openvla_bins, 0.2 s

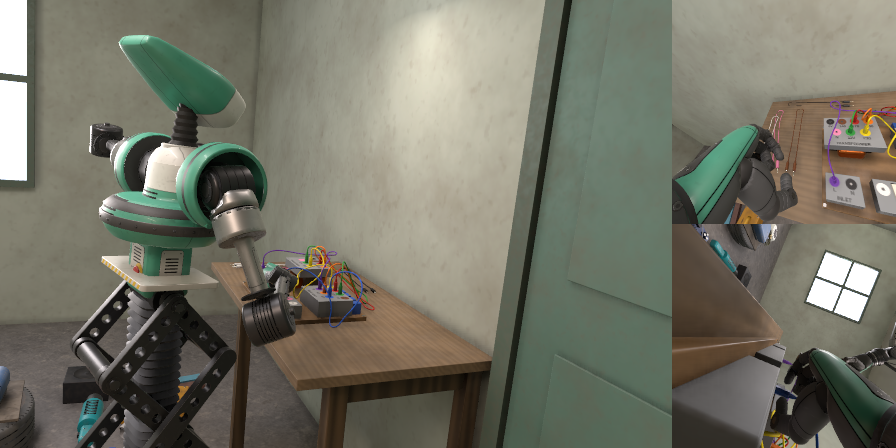R -166 192 1673, 38 24 90, -89 -17 42, 10, tips 17 29 106, 17 65 108, 7 43 73, -10 40 65, -22 39 58. L -307 -60 1879, 16 99 -2, -58 7 -81, 10, tips 17 -29 106, 18 -65 108, 7 -43 74, -10 -40 66, -21 -39 60. Base. Camera 545, 9 -98 -16

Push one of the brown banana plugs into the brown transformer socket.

127 113 115 130 132 123 27 128 128 128 128 128 128 128 128 129 128 128 129 128 128 128 128 128 128 128 128 128 26 128 128 128 128 128 128 128 128 128 128 128 128 128 128 128 128 128 128
